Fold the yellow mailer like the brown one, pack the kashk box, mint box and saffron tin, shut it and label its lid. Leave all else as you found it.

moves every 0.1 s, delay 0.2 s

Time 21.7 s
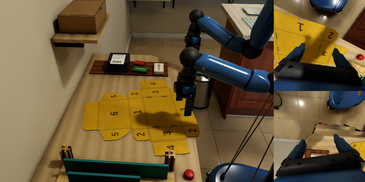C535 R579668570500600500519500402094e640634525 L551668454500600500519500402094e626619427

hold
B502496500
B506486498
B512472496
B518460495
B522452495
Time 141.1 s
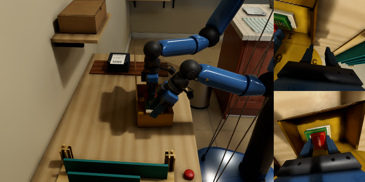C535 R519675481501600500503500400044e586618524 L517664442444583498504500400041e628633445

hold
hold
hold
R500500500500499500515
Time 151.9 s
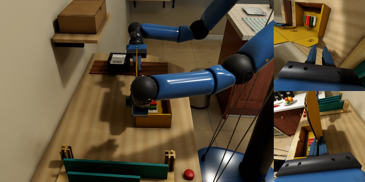C535 R503649496505553415400500495007e580620550 L502648427493579560501561421023e582602420

L494499525502500497493
L499501519
L500500507500500500497
hold
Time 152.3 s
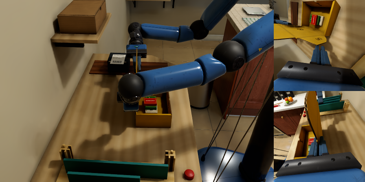C535 R503649496505553415400500495007e580620550 L497648436497576565503565424006e574591421

hold
hold
L500501500
L505501502
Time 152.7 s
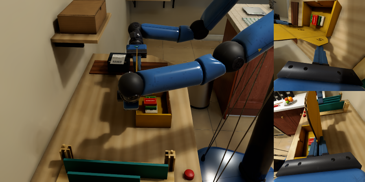C535 R503649496504553415400500495007e580620550 L497648436497576565503565424000e574592422

L516500505499503500500
L526500510499504499500
L528501514
L526501518
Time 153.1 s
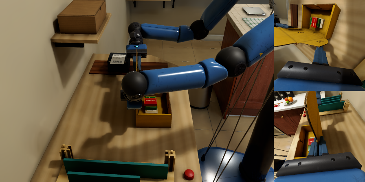C535 R503649496505553415400500495007e580620550 L501648438499577564501564423000e577597424

L524501521
L521500522
L516500521
R501501500500503503500 L512502517
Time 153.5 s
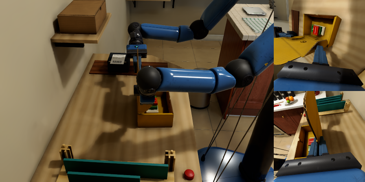C535 R503649496506553415400500493007e580619550 L512648445499577564501564423000e588611429

R507502500500502510500 L511505511
R512504499500502516500 L512507505501501500500
R514505499500502519500 L514509502
R515506499499501519500 L515510501
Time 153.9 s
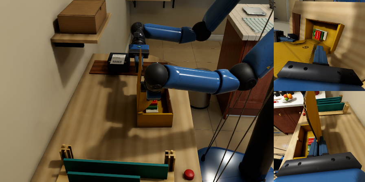C535 R505649496500553415401490494007e583622550 L518649451500577564501564423000e594617433

R514507499499501519500 L514511500
R513508499499501518500 L512513500
R512509499499501518500 L512514501
R512511499499501519500 L511514501
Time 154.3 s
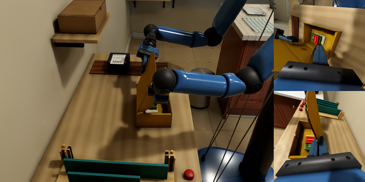C535 R512651496484551416408462494007e599629551 L525654452500577564501564423000e600621434

R511512499499500519500 L510515501
R510512499499500518500 L508515500
R509513499499501518500 L507516500
R508513499499501517500 L505509495499500502500
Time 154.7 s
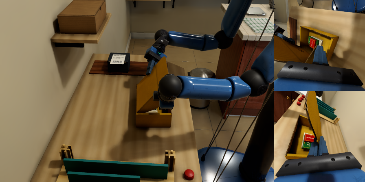C535 R518654496470544415422437494007e613633551 L530660452500577564501564423000e606624435

R506511499499500514500 L503490481497499506500
R505510499499500511500 L503471475496497510500
R505509499500500509500 L509460486495497511500
R504507499500500508500 L513457502495498511500
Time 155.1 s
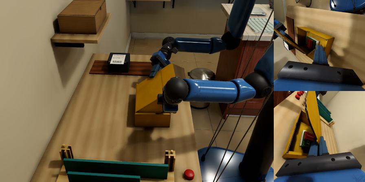C535 R521659496460535415439421495007e623635552 L532659446494578562498562421000e610626434

L514459516495497511500
L512468528496497508500
L507484540497498502500
L502498548497498498500
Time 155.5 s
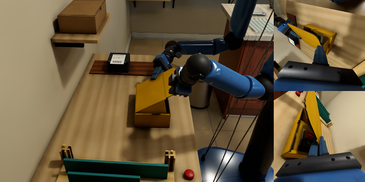C535 R522661496457532415447415495007e627635552 L538641449477581555492554416000e618630436

L500504550497497496500
L500505549496497495500
L501505546495498496500
L501504540495498497500
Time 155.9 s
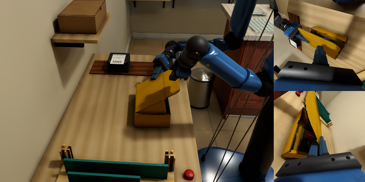C535 R522661496457532415447415495007e627635552 L539640469478584549497550413000e621631444

L500503530497498499500
L500502519498499500500
L501501508
hold
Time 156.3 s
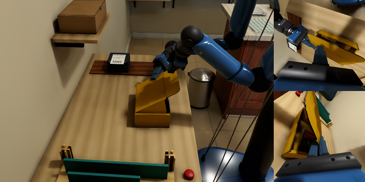C535 R522661496457532415447415495007e627635552 L539642485479588543501544410000e619631450

hold
hold
L506512499501501501500
L512525499501502501500
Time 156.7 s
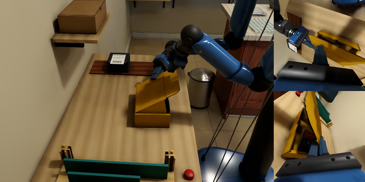C535 R522661496457532415447415495007e627635552 L539642486480588542501543410000e619630451

L510529499
L505529499
L500526499
L497522500
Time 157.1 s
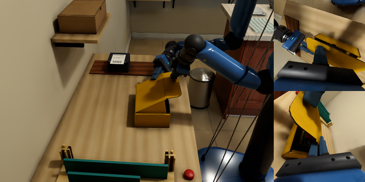C535 R522661496457532415447415495007e627635552 L543652486479587544499545410000e626633449

L493520500
L489520500
L486518500
R500499500499500499500 L485516500
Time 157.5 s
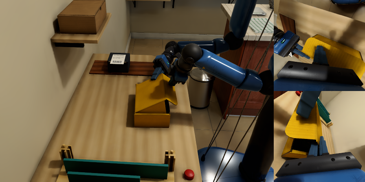C535 R522662496457531415448415495007e627635552 L541660486479587544499545411000e629633449

R504504500499499504500 L489513500
R506508500500499509500 L497512500500500501500
R507509500500499510500 L503509500
R506509500500499509500 L505504499
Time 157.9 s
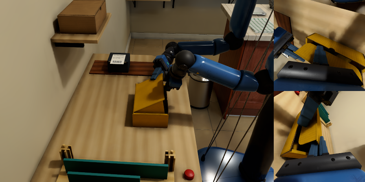C535 R522662496455529416452413496007e627635552 L537667486480588544499544410000e626632449

R505507500500499507500 L509492493
R504505500500499504500 L511479487
R503505500500499502500 L503470485
R502504500500499502500 L491470486
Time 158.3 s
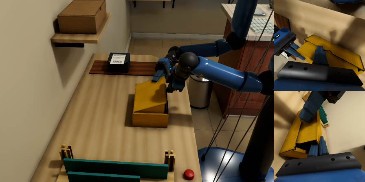C535 R523665496452523416463407495007e630635552 L540666484479588544499544410000e629633449

L476481489
L467495492
L473507496
L485513499
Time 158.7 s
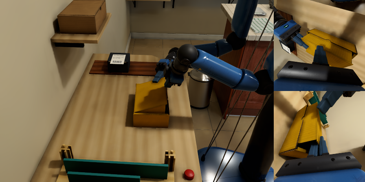C535 R524665496452522415466406495007e630635552 L534657478479588544499544410000e623632448

L494509500
hold
L500501500
hold
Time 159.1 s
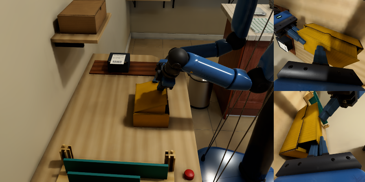C535 R524665496452522415466406495007e630635552 L528660477480588544499544410000e617630448

R501501500499500500518
hold
hold
hold
R501498502
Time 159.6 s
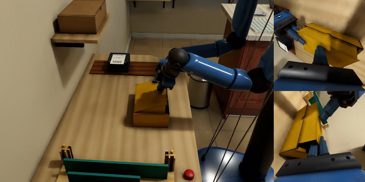C535 R524666496452522415466406495016e630635552 L528660477479588544499544410000e617630448

R506494512
R512490524500500500500
R518487533
R520488536
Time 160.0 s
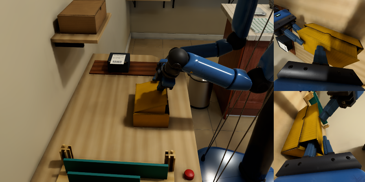C535 R525665499452522415466406496025e632635553 L528660477479588544499544410000e617630448

R513493523 L500503501500501500500
L500507501500502500500
L502513500500502500500
R499500499 L504518500
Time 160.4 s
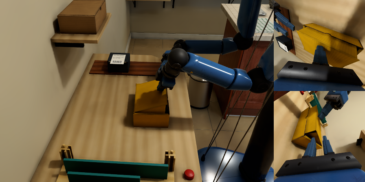C535 R533660512452522415466406496025e639635551 L528661478480588544498544410000e617630448

L504519500
L503518500
L502515500
L501511500
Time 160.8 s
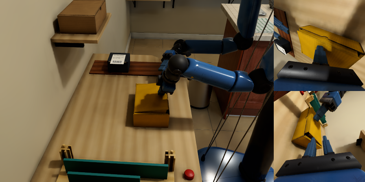C535 R532660512452522415466406496025e639635551 L529667478480588544497544410000e619631448

L501508500
L500505500
hold
hold
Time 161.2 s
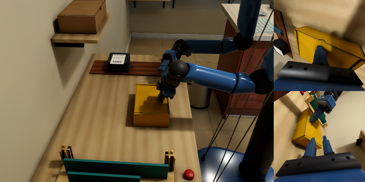C535 R532660512452522415466406496025e639635551 L530672478480587544496544410000e620631447

hold
hold
R499500500
R498500500
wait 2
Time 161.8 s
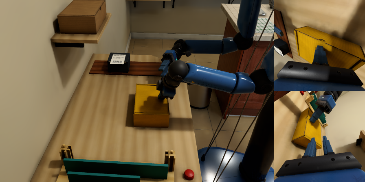C535 R532660512452522415466406496025e639635551 L530672478480587544496545411000e620631447

hold
R500500499 L501503500
R502500497 L503503498 B502499499
R504500495 L506503495 B504497498
R505500494500499500500 L508504492500499499500 B505496497
R506500492 L509504491 B507494496
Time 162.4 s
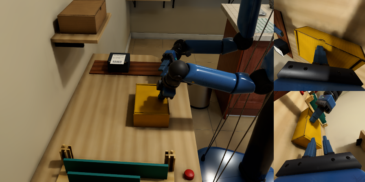C535 R532660511452522415466406496025e639635552 L530672478480587544496545411000e620631447

R508500490500499500500 L511504489499499499500 B508493495
R510500488500498500500 L513503487499498500500 B510492494
R511500487 L514503486 B510492493
R512500486500499500500 L515504485499499499500 B511491492
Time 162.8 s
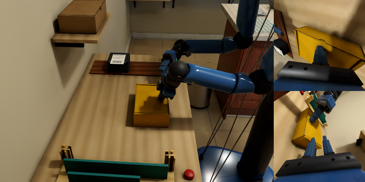C535 R532660511452522415466406495025e639635554 L530672478480587545496545411000e620632449

R512500485500498500500 L515504484499498499500 B511490492
R512500485500498500500 L515503484 B512490492
R512500486500498500500 L515503485500499500500 B512491492
R511500487 L514504486500498500500 B511491493
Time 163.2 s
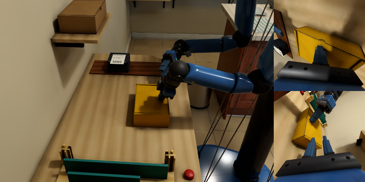C535 R532660511452522415466406495025e639634558 L530672477480588544497544410000e620634452

R510500487500499500500 L513504487 B510492493
R510500488500498500500 L512503488 B509492494
R509500490 L510503489500499500500 B508493495
R506500492 L508503492 B506495496
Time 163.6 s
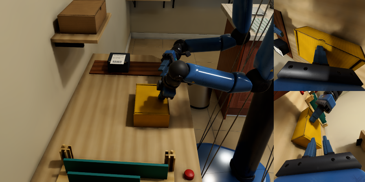C535 R532660511452522415466406495025e639633563 L530672477480587544496544410000e620635455

R505499494 L506503494500499500500 B505497496
R503499496 L504503496 B503498497
R501500498
hold
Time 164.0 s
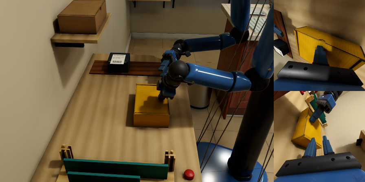C535 R532660511452522415466406495025e639633567 L530672477480587544496545411000e620635457

L500503500
hold
hold
R503500501506496500475 L495482505500500500540
R507501502512491500500 L488466513501500500540
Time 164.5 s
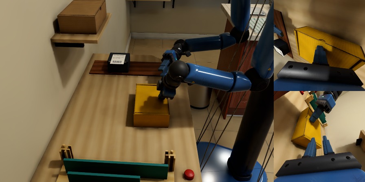C535 R532660511451522415466406495025e639633567 L530672477480587545496545411000e620635458

R509501503515490500500 L477471525503499502540
R509502503515490499500 L467485536505498503540
R508501504515490499500 L463491540505498503538
R508501504514490500500 L462493541506498504500
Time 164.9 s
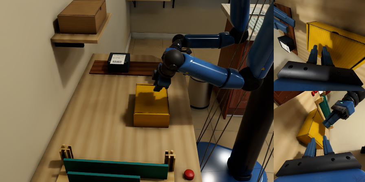C535 R536661512462537415468409475018e638633567 L522662486478585547496547412025e613634458

R509502504514489500500 L462494541506497504500
R509502504515489499500 L462495540506497504500
R509501504515490499500 L462494540506498504500
R509501504514490500500 L462494540506498504500
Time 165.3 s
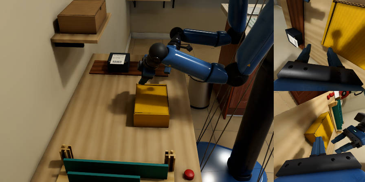C535 R539661514475556421473417450000e634634567 L505659504472580553497554416056e600632461

R509500505514490500500 L462494540506497504500
R509500506515490499500 L463494540506497504500
R508501506515490499500 L463495541506498504500
R508500505514490500500 L464497541506498504500
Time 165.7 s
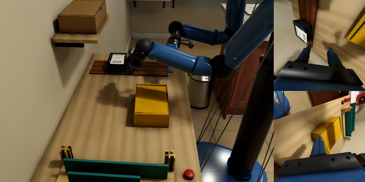C535 R543662516487573433482431429000e629634567 L489657522466574559497561421056e587626467

R508500505514490500500 L472507541505497504500
R508500505513490499500 L482518541505497504500
R505500503508494499500 L492521533505498503500
R502499501 L498519522504498502500
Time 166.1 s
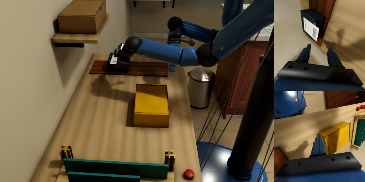C535 R547662519496586449494449414000e624635567 L475659541461567563496568426056e574617476

L500511511
R501500500500500500500 L501504503
L500500499500500501500
hold
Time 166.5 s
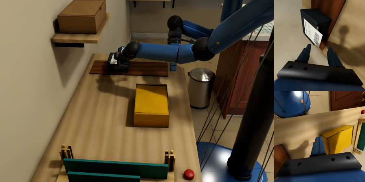C535 R548662520498588453497453412000e622635567 L474665549458563566496571430056e571613481

hold
hold
hold
R501500500
L501500501
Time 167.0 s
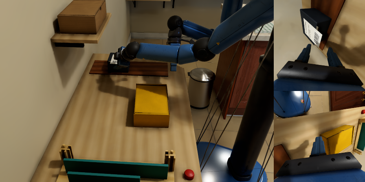C535 R548662520498588453497453412000e622635567 L473665549457562566495571429056e571613481

R501500500
hold
hold
L501505512
L502509523
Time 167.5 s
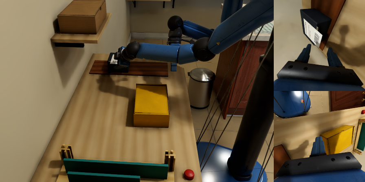C535 R548662520498588453497453412000e622635567 L474665549457562566495571429056e571613481

L502505520
L502501513
L501499509
L501499507
